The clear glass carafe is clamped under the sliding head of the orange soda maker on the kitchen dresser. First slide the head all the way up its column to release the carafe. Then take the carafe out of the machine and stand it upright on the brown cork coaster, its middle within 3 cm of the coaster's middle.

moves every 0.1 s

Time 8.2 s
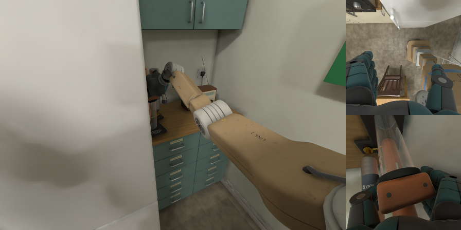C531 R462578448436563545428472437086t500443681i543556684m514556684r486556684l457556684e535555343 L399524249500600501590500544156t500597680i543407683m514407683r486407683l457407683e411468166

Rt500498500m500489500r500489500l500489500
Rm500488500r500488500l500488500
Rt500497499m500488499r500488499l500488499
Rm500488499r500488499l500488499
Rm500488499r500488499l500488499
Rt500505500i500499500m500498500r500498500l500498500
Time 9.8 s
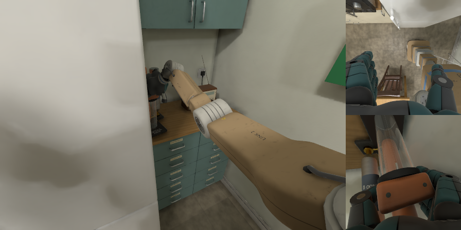C531 R462577447437564544427472437069t500447680i543542683m514542683r486542683l457542683e535554342 L399524248500600501590500544156t500597680i543407683m514407683r486407683l457407683e411468164

R503471497
R503465496
R503465496502500500500
R502475498
R502479499
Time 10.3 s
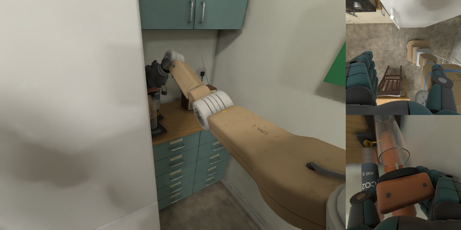C531 R462566448437563544428472437069t500447680i543542683m514542683r486542683l457542683e534548344 L399524248500600501590500544156t500597680i543407683m514407683r486407683l457407683e410468165

R502481499
R502485499
hold
hold
hold
R503493497t500515498i500494499m500494499r500494499l500494499
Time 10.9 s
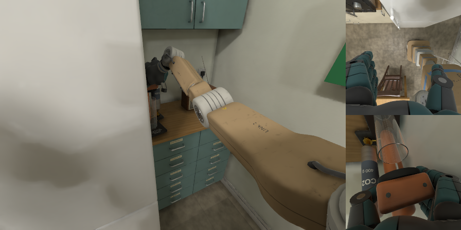C531 R462563448437564544428472437069t500447680i543542683m514542683r486542683l457542683e533545344 L399524248500600501590500544156t500597680i543407683m514407683r486407683l457407683e411468165

R503494498t500500499i500501500m500501500r500501500l500501500
R503495498t500499500
R503496498t500499500i500502500m500502500r500502500l500502500
R503498498t500499500i500502500m500502500r500502500l500502500
R502500499t500499500i500503500m500502500r500502500l500503500
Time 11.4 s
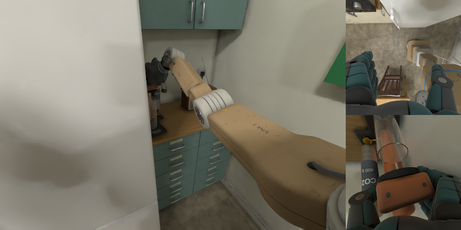C531 R462563448436563545428472437075t500443680i543544683m514544683r486544683l457544683e534546344 L399524249500600501590500544156t500597680i543407683m514407683r486407683l457407683e411468165

R502501499t500493500i500512500m500511500r500511500l500512500
R503502498t500486500i500520500m500516500r500516500l500518500
R507504493501500498500t500485501i500521500l500514501
R513505487502500496500t500493500i500517499m500508500r500508500
R521506480504499494500t500500501i500507500
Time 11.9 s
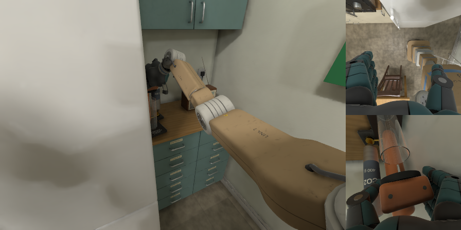C531 R464564446438563547427476436106t500431680i543562683m514562683r486562683l457562683e537553343 L399524249500600501590500544156t500597680i543407683m514407683r486407683l457407683e411468166

R525506476506499493500t500504500i500501500
R526512474507500493500i500499500m500499500r500499500
R523519477507500494500
R516531486506499495500l500499500
R509542493504499496500
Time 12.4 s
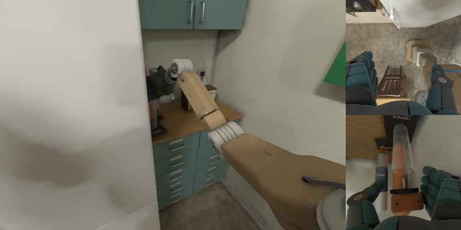C531 R474572435445562555426494433103t500434680i543563683m514563683r486563683l457563683e548574339 L399524249500600501590500544156t500597680i543407683m514407683r486407683l457407683e410468166

R504547497503499498500
R502545499503499499500
R499540502503500499500
R495532506
R491524509502500500500
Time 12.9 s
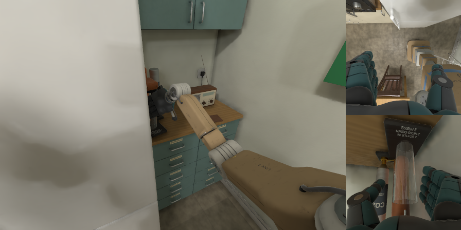C531 R474593436446561558426499432103t500434680i543563683m514563683r486563683l457563683e548586332 L399524249500600501590500544156t500597680i543407683m514407683r486407683l457407683e411468166

R490516511502500501500
R490511510
R493507508501500501500
R497503504
hold
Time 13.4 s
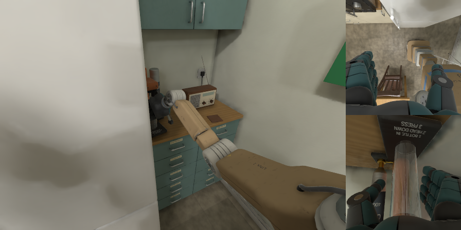C531 R469602442445559559427500432103t500434680i543563683m514563683r486563683l457563683e544585332 L399524249500600501590500544156t500597680i543407683m514407683r486407683l457407683e411468166

hold
hold
Rt500503500i500497500m500497500r500497500l500497500
Rt500509500i500491500m500491500r500491500l500491500
Rt500512500i500487500m500487500r500487500l500487500
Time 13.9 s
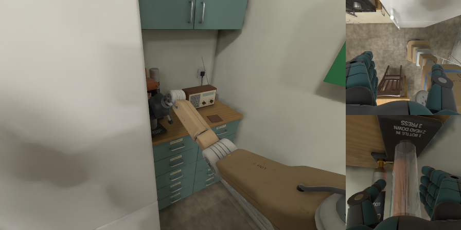C531 R469602442445559559426500432097t500436680i543559683m514559683r486559683l457559683e543585332 L399524249500600501590500544156t500597680i543407683m514407683r486407683l457407683e411468166

Rt500512500i500488500m500488500r500488500l500488500
Rt500512500i500488500m500488500r500488500l500488500
Rt500512500i500488500m500488500r500488500l500488500
Rt500512500i500489500m500502500r500489500l500489500
Rt500510500i500495500r500495500l500495500
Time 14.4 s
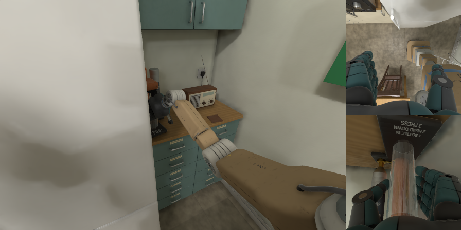C531 R469602442445559559426500432064t500452681i543542684m514543684r486542684l457542684e543585332 L399524249500600501590500544156t500597680i543407683m514407683r486407683l457407683e411468166

Rt500501500i500499500m500502500r500499500l500499500
Rt500509498i500495499m500495499r500495499l500495499
Rt500520496i500490499m500490499r500490499l500490499
Rt500529493i500487498m500487498r500487498l500487498
Rm500487498
R506493498t500528493i500486497m500486497r500487497l500487497
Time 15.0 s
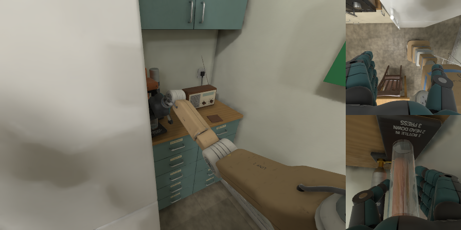C531 R469601442445559559426499432061t500454680i543541684m514542684r486541684l457541684e543585332 L399524249500600501590500544156t500597680i543407683m514407683r486407683l457407683e411468166

R512489498
R524489496
R536492494
R544495495500501500500
R546495498500502501500
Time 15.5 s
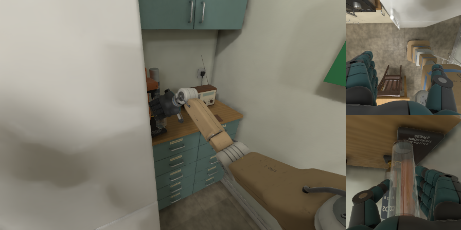C531 R485598440446559560426500433061t500454680i543541683m514541683r486541683l457541683e555587331 L399524249500600501590500544156t500597680i543407683m514407683r486407683l457407683e410468165

R548497503500504501500
R549498508500506500500
R550498513500509499500
R551498516500511500500
R551498517501511500500
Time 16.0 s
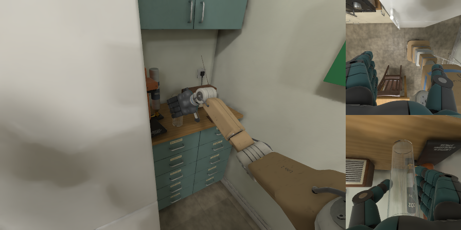C531 R512598447455559567417499445061t500454680i543541683m514541683r486541683l457541683e571586330 L399524249500600501590500544156t500597680i543407683m514407683r486407683l457407683e410468166

R551499517501511499500
R551498518500512499500
R550498518500512500500
R550498517500511500500
R550498517500511499500
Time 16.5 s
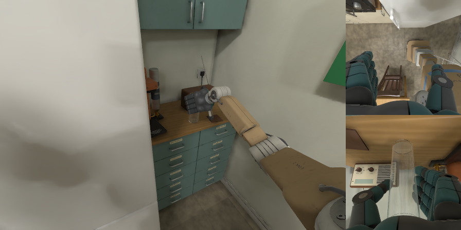C531 R539599458470559575407499463061t500454680i543541683m514541683r486541683l457541683e581581331 L399524249500600501590500544156t500597680i543407683m514407683r486407683l457407683e410468166

R550497517501512499500
R549497517501512499500
R549498517500512499500
R549498517500511500500
R547497516501511499500
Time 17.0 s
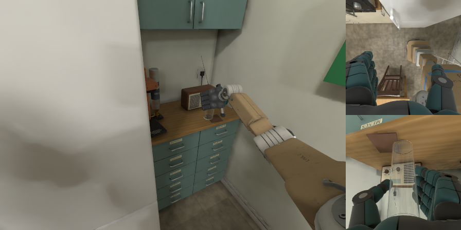C531 R567599469486559580401499483061t500454680i543541683m514541683r486541683l457541683e584573334 L399524249500600501590500544156t500597680i543407683m514407683r486407683l457407683e410468165

R543497514500510499500
R533497510500508499500
R521496506500506499500
R509497501
hold
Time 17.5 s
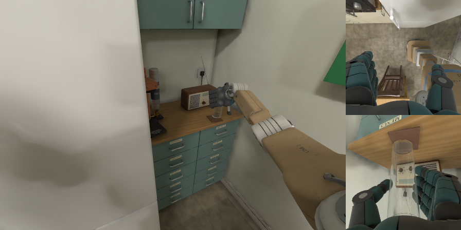C531 R580599475495559580400499494061t500454680i543541683m514541683r486541683l457541683e581565338 L399524249500600501590500544156t500597680i543407683m514407683r486407683l457407683e409468165

hold
hold
hold
hold
R498495496
R497495495
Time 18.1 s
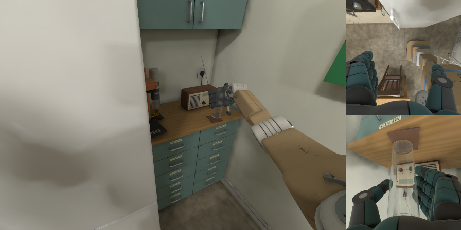C531 R580599474495559580400500494061t500454680i543541683m514541683r486541683l457541683e581565338 L399524249500600501590500544156t500597680i543407683m514407683r486407683l457407683e410468165

hold
hold
hold
R496502498
R493508499
R493510499
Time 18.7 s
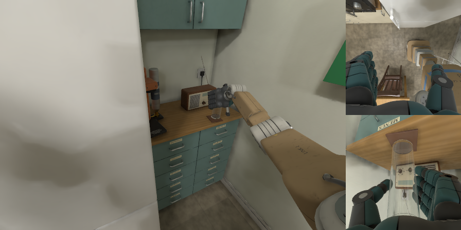C531 R579601474495559580400500494061t500454680i543541683m514541683r486541683l457541683e580566338 L399524249500600501590500544156t500597680i543407683m514407683r486407683l457407683e409468165

R496507498
R498506496
R500504496
R500503496
hold
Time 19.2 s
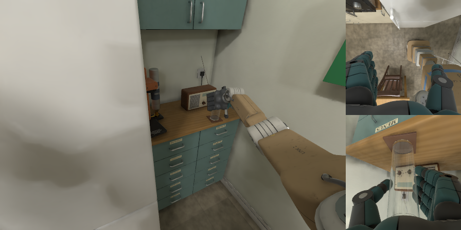C531 R578604475495559581400500494061t500454680i543541683m514541683r486541683l457541683e578567339 L399524249500600501590500544156t500597680i543407683m514407683r486407683l457407683e410468166

hold
Rt500521496i500490498m500490498r500490498l500490498
Rt500507499i500497499m500497499r500497499l500497499
R500502496t500499500i500501500m500501500r500501500l500501500
Rt500499500i500501500m500501500r500501500l500501500
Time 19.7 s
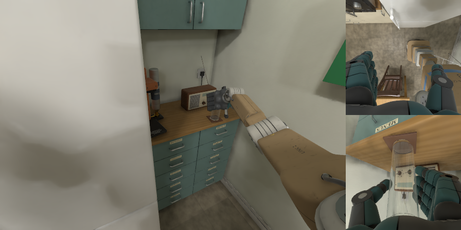C531 R578605476495559581400500494065t500452680i543542683m514542683r486542683l457542683e578566339 L399524249500600501590500544156t500597680i543407683m514407683r486407683l457407683e410467166

R499501496500500500500t500499500i500502500m500502500r500502500l500502500
Rt500499500i500503500m500503500r500502500l500502500
R499498496t500495500i500506500m500507500r500506500l500506500
Rt500488500i500511500m500513500r500511500l500511500
Rt500481500i500516500m500516500r500516500l500516500
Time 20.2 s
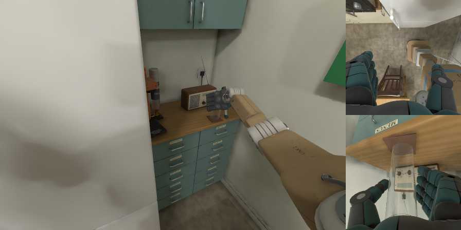C531 R577605475495559581400500494080t500445680i543551683m514551683r486551683l457551683e578567338 L399524249500600501590500544156t500597680i543407683m514407683r486407683l457407683e410468166

R500496496t500478500i500518500m500518500r500518500l500518500
R501495489499500500500t500484500i500515500m500515500r500515500l500515500
R501494480497500500500t500492500
R502493472496500500500
R502491467495500500500
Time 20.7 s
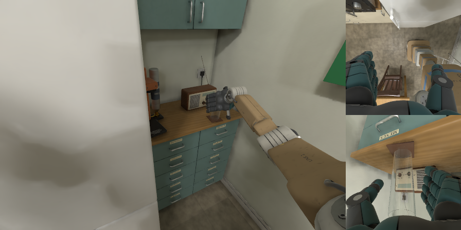C531 R578604466495562578400500494114t500429680i543568683m514568683r486568683l457568683e586572333 L399524249500600500590500544156t500597680i543407683m514407683r486407683l457407683e410468166

R503489462493500500500
R502486461492500500500
R502484460490500500500
R502483462489500500500
R501485470491500500500
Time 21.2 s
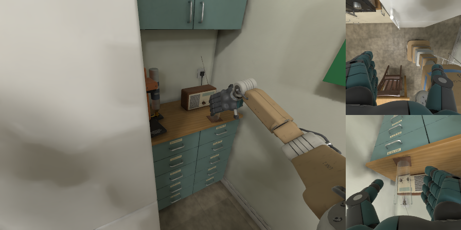C531 R579597446496574567400500495114t500429680i543569683m514569683r486569683l457569683e601572325 L399524249500600501590500544156t500597680i543407683m514407683r486407683l457407683e410467166

R500489480494500500500
R501494489
hold
hold
hold
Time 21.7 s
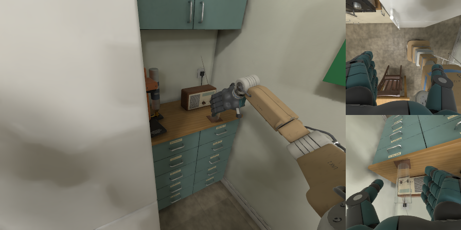C531 R579596443496576564400500495114t500429680i543569683m514569683r486569683l457569683e604570324 L399524249500600501590500544156t500597680i543407683m514407683r486407683l457407683e410467166

hold
hold
hold
hold
hold
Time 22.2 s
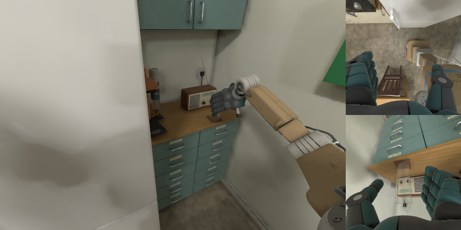C531 R579596443496576564400500495114t500429680i543569683m514569683r486569683l457569683e604570324 L399524249500600501590500544156t500597680i543407683m514407683r486407683l457407683e410467166

hold
hold
hold
hold
hold
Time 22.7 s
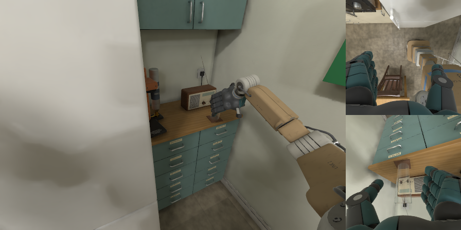C531 R579596443496576564400500495114t500429680i543569683m514569683r486569683l457569683e604570324 L399524249500600501590500544156t500597680i543407683m514407683r486407683l457407683e410467166

done
